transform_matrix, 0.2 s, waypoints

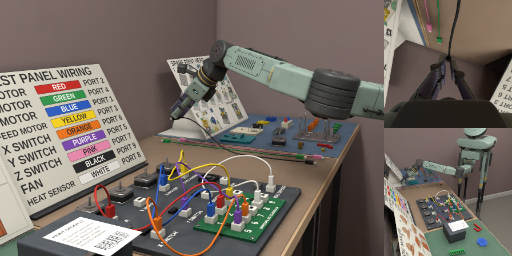R 812 -447 969, 44 -54 -72, 52 80 -29, 10. Base. Camera 1065 800 1199, -23 -95 -22, -97 23 0
matrix: -0.731 0.520 0.441 0.812 0.245 0.804 -0.542 -0.447 -0.637 -0.288 -0.715 0.969; gripper: 0.010
base: 0.000 0.000 0.000

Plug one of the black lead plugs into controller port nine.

matrix: -0.826 0.353 0.440 0.801 0.112 0.867 -0.485 -0.404 -0.552 -0.352 -0.756 1.015; gripper: 0.000
